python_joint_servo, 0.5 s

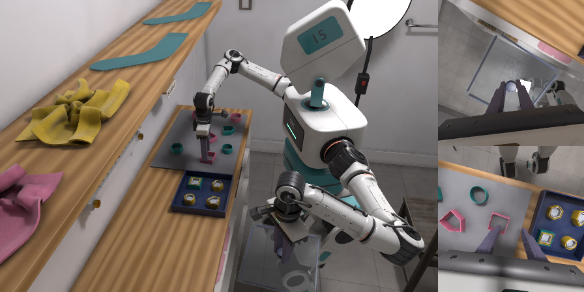R joints 114 38 -111 102 -73 81 76, 458 -168 80, 1 0 -100, 27 96 0, 59. L joints 121 88 -94 114 103 -115 42, 321 440 168, -1 0 -100, 25 -97 0, 29. Torso joints 318. Base. Camera 567 983 985, -12 -79 -60, -99 17 -3
right.servo_j([1.988, 0.657, -1.932, 1.782, -1.277, 1.407, 1.320])
right.gripper.move(0.059)
left.servo_j([2.120, 1.543, -1.633, 1.981, 1.802, -2.012, 0.740])
left.gripper.move(0.029)
torso.move(0.318)
base.move(0.000, 0.000, 0.000)

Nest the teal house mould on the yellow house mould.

right.servo_j([2.108, 1.172, -2.002, 2.094, -1.364, 1.529, 1.058])
left.servo_j([2.120, 1.542, -1.633, 1.983, 1.801, -2.012, 0.742])
left.gripper.move(0.019)
